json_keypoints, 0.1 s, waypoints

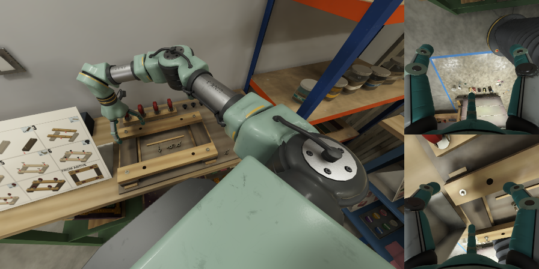R 618 -88 101, 0 0 -100, -97 -24 0, 126, tips 0 -71 147, 61 35 147, -62 36 147. L 347 397 281, 0 0 -100, 0 -100 0, 142, tips 0 82 147, 71 -41 147, -71 -41 147. Base. Head -42 52. Camera 82 -47 598, 45 -42 -79, -68 -74 0
{"right": {"points": [617.9, -87.5, 220.6, 689.2, -70.1, 100.8, 547.5, -105.2, 100.4], "thumb": [0.0, -70.6, 146.8], "index": [61.5, 35.4, 146.7], "middle": [-61.7, 36.0, 146.7]}, "left": {"points": [347.8, 397.6, 401.0, 347.4, 316.1, 281.2, 347.4, 478.2, 280.7], "thumb": [0.0, 82.0, 146.6], "index": [71.1, -41.1, 146.5], "middle": [-71.1, -41.0, 146.5]}, "base": [0.0, 0.0, 0.000], "head": [-0.741, 0.908]}

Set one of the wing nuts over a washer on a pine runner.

{"right": {"points": [559.6, -114.9, 211.3, 612.9, -78.0, 91.5, 506.9, -152.0, 91.2], "thumb": [0.0, -64.6, 146.8], "index": [51.5, 29.4, 146.7], "middle": [-51.7, 30.0, 146.7]}, "left": {"points": [347.1, 396.2, 401.5, 347.0, 315.1, 281.6, 347.0, 477.2, 281.4]}, "base": [-0.3, -0.3, 0.000]}
